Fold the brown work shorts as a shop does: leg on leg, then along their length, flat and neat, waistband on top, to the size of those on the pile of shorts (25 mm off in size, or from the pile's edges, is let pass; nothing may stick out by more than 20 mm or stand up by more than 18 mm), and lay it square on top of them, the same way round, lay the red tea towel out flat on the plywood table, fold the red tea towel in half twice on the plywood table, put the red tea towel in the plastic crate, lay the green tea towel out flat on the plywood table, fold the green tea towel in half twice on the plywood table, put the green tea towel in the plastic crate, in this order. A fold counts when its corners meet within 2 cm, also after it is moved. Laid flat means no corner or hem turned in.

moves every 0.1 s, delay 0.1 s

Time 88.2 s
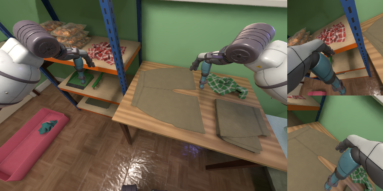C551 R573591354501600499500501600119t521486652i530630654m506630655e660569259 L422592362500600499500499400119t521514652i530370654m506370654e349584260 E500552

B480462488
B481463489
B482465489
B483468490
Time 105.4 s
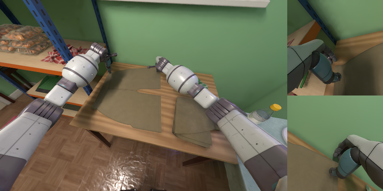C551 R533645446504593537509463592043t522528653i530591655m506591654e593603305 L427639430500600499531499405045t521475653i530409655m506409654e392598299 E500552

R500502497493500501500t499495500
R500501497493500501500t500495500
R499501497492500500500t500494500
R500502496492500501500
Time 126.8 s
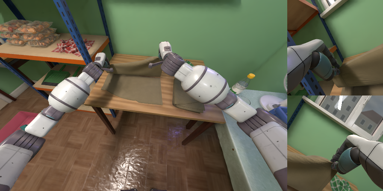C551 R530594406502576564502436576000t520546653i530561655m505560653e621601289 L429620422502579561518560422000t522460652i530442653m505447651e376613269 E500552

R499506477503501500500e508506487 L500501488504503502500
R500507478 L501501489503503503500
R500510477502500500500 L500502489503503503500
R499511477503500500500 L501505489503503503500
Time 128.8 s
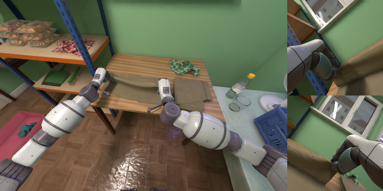C551 R529626369502564577502423564000t520546653i530561655m505560653e630618256 L430632403502565576491576435000t522460652i530442653m505447651e372622244 E500552

R500525493502500500500e498508489 L500511495503503502500
R500521495e497506490 L500508497502502502500
R500517495501500500500e498505493 L500508497501501502500
R500512497e498503495 L501505499501501502500
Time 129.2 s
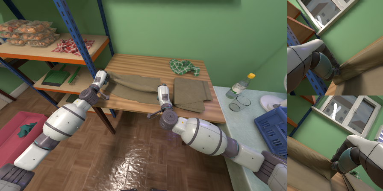C551 R529635366502562578502422562000t520546653i530561655m505560653e629621252 L430636402502563578486577438000t522460652i530442653m505447651e374625240 E500552

R500508499e499502498 L500504499
L500500500501500500500
hold
hold
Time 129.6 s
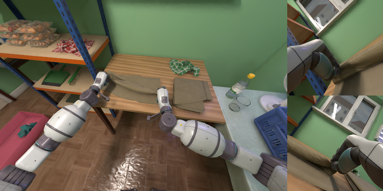C551 R529639365502562579502421562000t520546653i530561655m505560653e629622250 L430637401502562579484578439000t522460652i530441653m505447651e375627239 E500552

hold
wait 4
R500501498501500500500 L500501499
R500502496502500500500 L499501496501500499500
R500503494502500499500 L500502494502500499500
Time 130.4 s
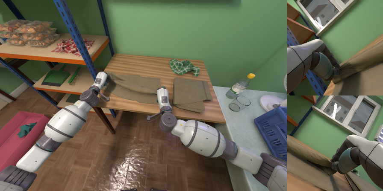C551 R529638365502561579502421561000t520546653i530561655m505560653e629622250 L430637401502562579484578439000t522460652i530441653m505447651e375627239 E500552

R500504493502500499500 L500503492503500499500
R500504493503500500500 L500503492503499499500
R500504493503500500500 L500505491503499499500
R500504493503500500500 L500503492
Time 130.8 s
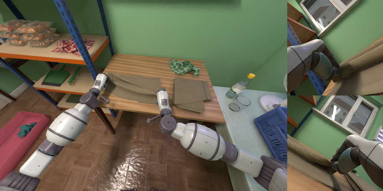C551 R529640363502559581501419559000t520546653i530561655m505560653e629623248 L430638398503559581486580442000t522460652i530441654m505447651e380632234 E500552

R500504494 L500504493502500499500
R500503495502501500500 L500502495502500499500
R500502497 L500503496
R500502498501500500500 L500500498501499500500
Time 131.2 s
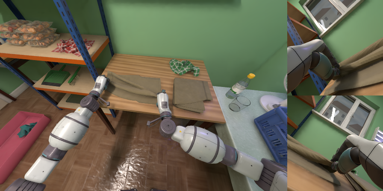C551 R529641360503556583502417556000t520546653i530561655m505560653e629624246 L430640395503557582487582444000t522460652i530441654m505447651e385636229 E500552

hold
hold
L500500500
hold
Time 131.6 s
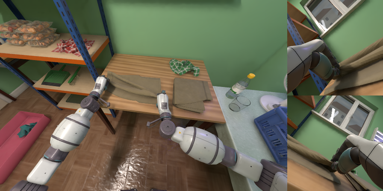C551 R529642360503556583502417556000t520546653i530561655m505560653e629624245 L430640395502556583488582445000t522460652i530441654m505447651e387637228 E500552

hold
Rt505533486i498478490m502493496 Lt503470489i499519491m501502498
Rt503517493i499498498m501504499 Lt501483495i500503497m500492501
Rt501496499i500513500m501517501 Lt499500500i500485502m500477504
Rt501487500i500521501 Lt499508501i500482500m500478503
Rt501484502i500521500m501518502 Lt499512501i500477500m501482501
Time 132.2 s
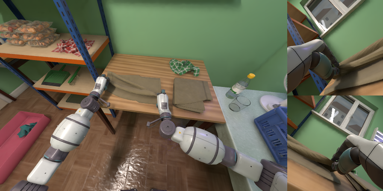C551 R529642360503556583502417556003t521546651i530568655m505570653e629624245 L430640395502556583488582445004t522457652i530433654m505432653e387637228 E500552

Ri500513499m500510501 Lt500509501i500486500m501489501
Rt500497500i500504499 Lt500503501i500494501
Ri500499500
Ri500499500 Lt500499500i500501500
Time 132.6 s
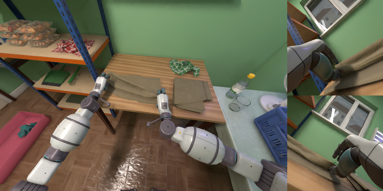C551 R529642360503556583502417556031t521532653i530584654m506583654e629624245 L430640395502556583487582445031t521468654i530416655m506417655e387637228 E500552

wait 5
R500499499 L500500499e496497500
R500498496 L500498496e494496498
R500497493 L500496493
R500497490 L500496490
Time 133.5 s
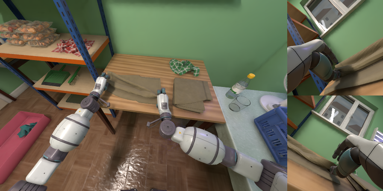C551 R529641359503556583502417556030t521533653i530583654m506583654e629624245 L430640394502556583487582445030t521467653i530417655m506417655e385637228 E500552

R499496488e504498497 L499496488
R499495485 L499495485
R499494482 L499495482
R499494478 L500494478
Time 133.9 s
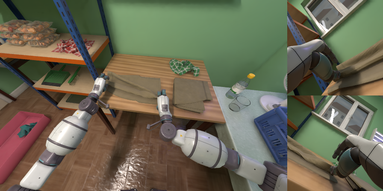C551 R528640354502556583502417556030t521533653i530583654m506583654e630624243 L430638389502556583487582445030t521467653i530417655m506417655e383636224 E500552

R499492475 L500493475
R499490472e507497489 L500491472
R500486471e508496490 L499486470
R499482470e507496489 L499481470
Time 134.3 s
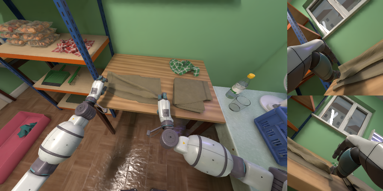C551 R528636344502556583502417556030t521533653i530583654m506583654e633623238 L429635379502556583488582445030t521467653i530417655m506417655e380634215 E500552

R499479471e506497489 L499478472
R499476476e505497492 L499476477
R500479483e503498495 L500479482
R499483490e502499498 L500483489
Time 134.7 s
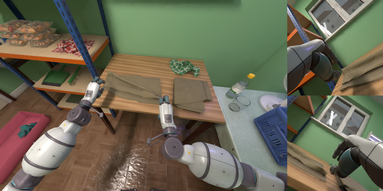C551 R528628333502556583502417556030t521533653i530583654m506583654e636621234 L429626368502556583488582445030t521467653i530417655m506417655e372628207 E500552

R500489495 L500489494
R500494498
hold
hold
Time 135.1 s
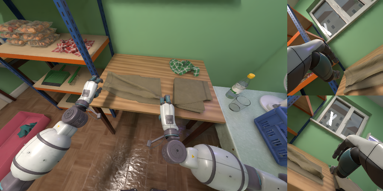C551 R528623330503556583501417556030t521533653i530583654m506583654e636621233 L429621365502556583488582445030t521467653i530417655m506417655e368624206 E500552

hold
R496500504497500500500t500496500i500504500m500504500 L501499504497500499500t500503500i500497500m499497500
R491499508493500500500t500492500i500507500m500507500 L502498508493499499500t500507500i500494500m499494500
R486499514489500500500t500490500i500510500m500510500 L501497513490498499500t500509500i500491500m500491500e469469535
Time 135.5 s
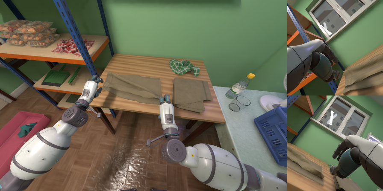C551 R527623331503558582502418558034t521531653i530585654m506586654e635621234 L429621366503558581488581443033t521469653i530415655m506415655e367623207 E500552

R484500518486500501500t500489500i500511500m500511500 L501499516487498498500t500511500i500490500m500490500e469465541
R483499520485500501500t500489500i500511500m500511500 L501499517485498498500t500511500i500489500m500489500e474466543
R484499520485500501500t500489500i500511500m500511500 L501499517484498499500t500511500i500489500m500489500
R485500520485500500500t500489500i500511500m500511500 L501499516485498499500t500511500i500489500m500489500
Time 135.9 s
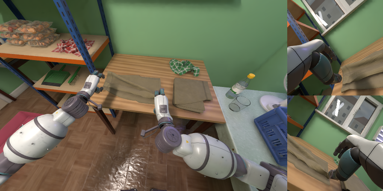C551 R520623337502572569502431572061t521517653i530599655m506599655e628626243 L430621371502572570492570429059t521482653i530402655m506402655e356612222 E500552

R485500521485500501500e477504533 L500498517485498498500t500509500i500492500m500492500
R485500521485500501500e477502534 L500499517485498498500i500495500
R486501522485500501500e477501533 L499499518485497498500
R486502524485499500500e476500532 L500501519485498499500
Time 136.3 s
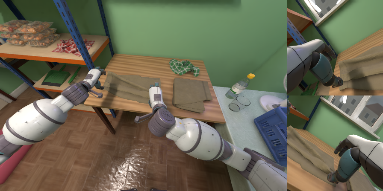C551 R514624345502585553503447585079t521509653i530608655m505608655e618628256 L430622378502584553496554416079t521492653i530392655m506392655e352603238 E500552

R487502527485499500500e476498533 L499501521485499500500
R487503530485500501500e475497533 L498503522485500500500
R487506532485500501500e474496532 L497507523485500500500
R488507532486500501500e475495530 L497509524485500500500
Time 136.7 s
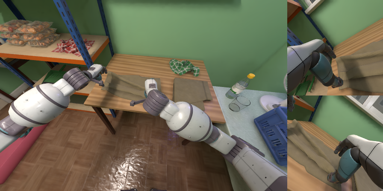C551 R509626356502594534503466594079t521508653i530608654m505608655e608628269 L430624385501594534497534406080t521492653i530392655m506392655e354599252 E500552

R489509531486500501500e476494527 L497510523485500500500
R492511527485500501500 L497513519485500500500
R494512521486500501500 L498514515486500501500
R496516512489500501500 L499518509489500501500
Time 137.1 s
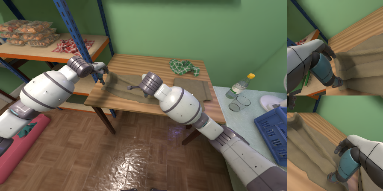C551 R504631367501599513503487599079t521508653i530608654m506609655e597625281 L428629393501599514497514401080t521492653i530392655m506392655e359597265 E500552

R498520505493500500500 L500520504492500500500
R500524501496500500500 L500524501495500500500
R500526500498500500500 L499524500
R501524500498500500500e503504493 L499523500499500500500
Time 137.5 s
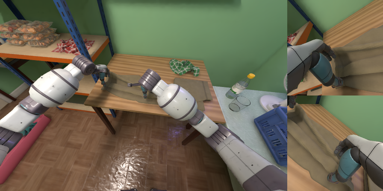C551 R504639368501600503503497600079t521508653i530608654m505609655e593626282 L428638395501600503497503400080t521492653i530392655m506392655e364598271 E500552

R500518501 L500518500499500500500
R501510501 L500510501
hold
hold
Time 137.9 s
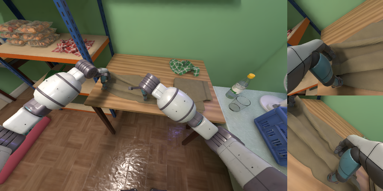C551 R504646368501600501503499600080t521508653i530608654m505609655e594627280 L428644394501600502497502400080t521492653i530392655m506392655e365600270 E500552

hold
hold
R500493500501500501500t500506500i500496500m500497500 L501495500501499500500t500497500i500503500m500503500
R499486500502500501500t500509500i500493500m500493500 L501490499502499500500t500494500i500506500m500507500
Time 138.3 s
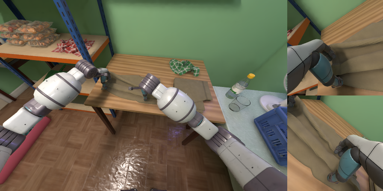C551 R504646369501600502503498600080t521508653i530608654m505609655e594627280 L428644395501600502497502400080t521492653i530392655m506392655e365600270 E500552

R497484501t500512500i500490500m500490500 L500488500t500491500i500509500m500510500
R495487503t500511500i500490500m500489500 L499491501t500489500i500510500m500511500
R492492507t500510500i500489500m500489500 L499495503t500490500i500511500m500511500
R489497510t500509500i500489500m500490500 L499498504t500491500i500511500m500511500e500496504
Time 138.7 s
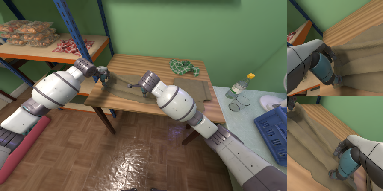C551 R502640369500600504503496600054t521522653i530596655m506596655e593627282 L428640395501600504497504400057t521481654i530403655m506404655e364600270 E500552

R487500511t500497500i500499500m500499500 L499500505t500491500i500505500m500506500
R485500511t501506499i500495499m500497499 L499500505t500497500i500505500m500505500
R485500511t500499500i500499500m500498500 L499501504t500497500i500504500
R484500511t500503500i500496500m500495500 L499500505t500498499i500503499m500502499
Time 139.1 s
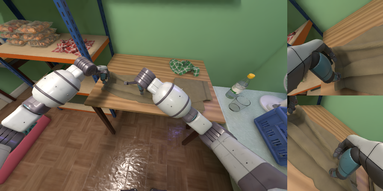C551 R497640374500600503503497600042t522527653i530589654m506590654e588626285 L428639397501600504497504400040t521473654i530412655m506413655e365599271 E500552

R486500510t500502501i500497501e489496510 L499500505t501487497i500508498m500504498
R488501508t501513498i500493499m500496499 L499500504t500498500i500501500m500499500
R493503506t500499500i500499500m500499500 L499502502t500496500i500502500m500501500
R497505502t500499500i500501500 L500504501t500504501i500497501m500498501
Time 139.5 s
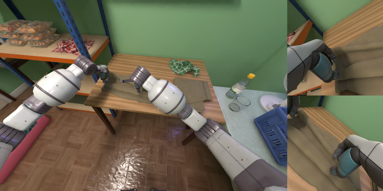C551 R492640377500600503503497600030t522534652i530583654m506585654e582625289 L427640398501600503497503400030t522467652i530417654m506415654e366599272 E500552

R500507500t499496501 L500507500
R501508500 L500507500
R501509500 L500507500
R500508500 L500507500
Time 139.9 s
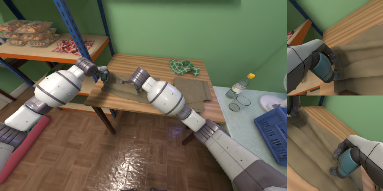C551 R491643378500600503503497600035t521530653i530585654m506586654e582625289 L427642399501600504497504400034t522469653i530415654m506414655e366600272 E500552

R500508500 L500508500
R500507500 L500507500
R500506500 L500505500
R500504500 L500503500
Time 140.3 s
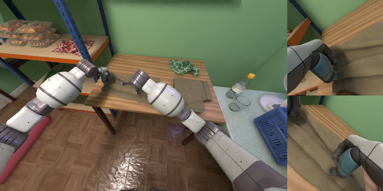C551 R491646378500600503503497600035t521530653i530585654m506586654e582626287 L428645398501600504497504400034t522469653i530415654m506414655e367601272 E500552

R500503500 L500502500
hold
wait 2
Rt500502500i500499500m500499500 L500501500t500499500i500501500m500502500
Rt500505500i500496500m500495500 L500503500t500495500i500504500m500505500
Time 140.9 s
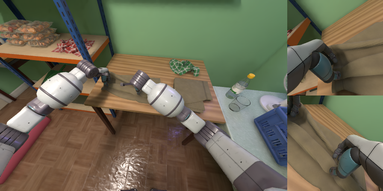C551 R491646378500600504503496600035t521530653i530585654m506586654e582627287 L428645398501600504497504400034t522469653i530415654m506414655e367601272 E500552

Rt500505500 Li500505500m500505500
Rt500505500i500495500m500495500 Lt500496500i500505500m500505500
Rt500504500i500495500m500495500 Lt500497500i500505500m500505500
Rt500504500i500495500m500495500 Lt500497500i500505500m500505500
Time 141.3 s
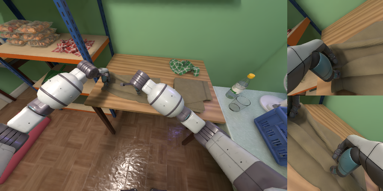C551 R491646378500600504503496600025t521535653i530581655m506581654e582627287 L428646398501600504497504400025t522465653i530420655m506420655e367601271 E500552

Rt500504500i500495500m500495500 Lt500497500i500505500m500505500
Rt500504500i500495500m500495500 Lt499496500i500505500m500505500
Rt500505500i500495500m500495500 Lt499496500i500505500m500505500
Rt500505500i500495500m500495500 Lt500496500i500505500m500506500
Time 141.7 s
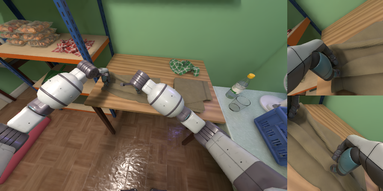C551 R491646378500600503503497600015t521539653i530575655m506574654e582627287 L428646398501600504497504400015t522461653i530426655m506426655e367601271 E500552

Rt500505500i500494500m500495500 Lt500496500i500505500m500506500
Rt500506500i500494500m500495500 Lt500496500i500506500m500506500
Rt500506500i500494500m500495500 Lt500495500i500506500m500506500
Rt500506500i500494500m500495500 Lt500495500i500506499m500506499
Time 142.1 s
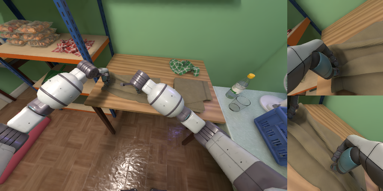C551 R491646378500600503503497600004t522544654i530569655m506568655e582627287 L428646398501600504497504400004t522457653i530432655m506433655e367601272 E500552

Rt500507499i500493499m500494500 Lt500495500i500506499m500505499
Rt500508499 Lt500494500
Rt501511497i499491497m500497499 Lt500497499i500503499m500501500
Rt502525491i499482493m501494496 Lt501483494i499512495m501505497
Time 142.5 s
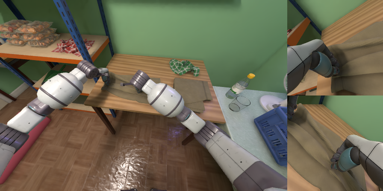C551 R491646378500600503503497600000t521546655i530566656m506562655e582627287 L428646398501600504497504400000t522455654i530436655m506438655e367601272 E500552

Rt504537484i498474489m501490494 Lt503469488i499521491m501510495
Rt505541481i497471486m501489493 Lt505459482i499525488m501512494
Rm501489494 Lm501511494
hold
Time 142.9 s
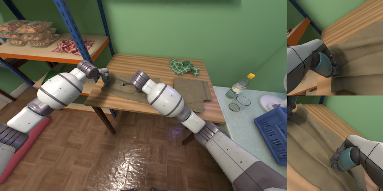C551 R491646378500600503503497600000t520549654i531565656m505561654e582627287 L428646398501600504497504400000t519455654i528439654m505441654e367601271 E500552

Lt507461482
R500500500
R500497498501500500500 L500498499501500501500
R500495496502500500500 L500495497502500501500
R500492494503500500500 L500493495503500500500
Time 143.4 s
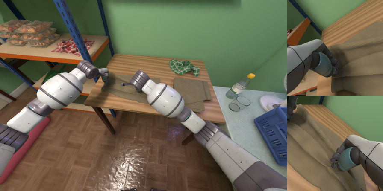C551 R491646377500600504503496600000t520550654i531566656m505560653e582627287 L428646398500600504497504400000t518453654i529439654m504441654e367601271 E500552

R500490493504500500500 L500491495504500500500
R500488493504500500500 L500490494504500500500
R499488493504500500500 L500491494503500500500
R499489494503500500500 L500492495503500500500
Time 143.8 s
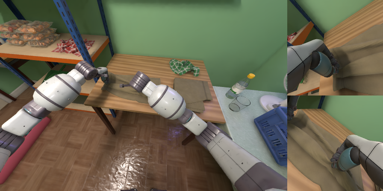C551 R491642375500600509503491600000t520550654i531566656m505560653e584627285 L428642396500600510498510400000t518453654i529439654m504441654e364601269 E500552

R499491494503500500500e504498501 L499492496503500500500
R500493496 L499493497503500500500
R501495497502500499500 L500496498
hold
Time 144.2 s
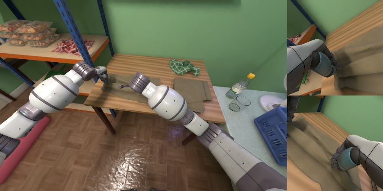C551 R491638373500599513503487599000t520550654i531565656m505560653e585627285 L427639395500599514498514401000t518453654i529439654m504441654e362601266 E500552

R500500499500500500500 L501500499
R500500500
hold
hold
L500500502499501500500
